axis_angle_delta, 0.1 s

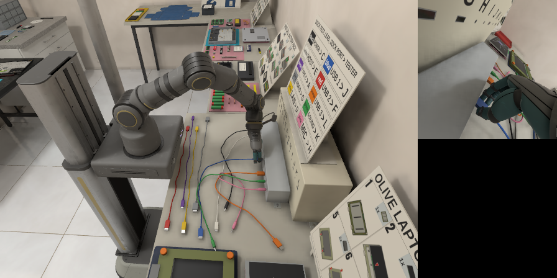R 484 47 44, 8 -2 -100, -7 -100 2, 11, tips 13 28 104, 20 51 106, 5 52 104. Base. Camera 394 -649 776, -10 73 -67, 99 9 -5

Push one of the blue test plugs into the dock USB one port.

position: 0.3 0.1 0.0; rotation: 0.17 -0.47 0.86 0.7; gripper: 0.0; thumb: 0.4 1.9 -0.7; index: -0.2 -1.1 -0.4; middle: 0.0 -0.7 -0.3
base: 0.0 0.0 0.0
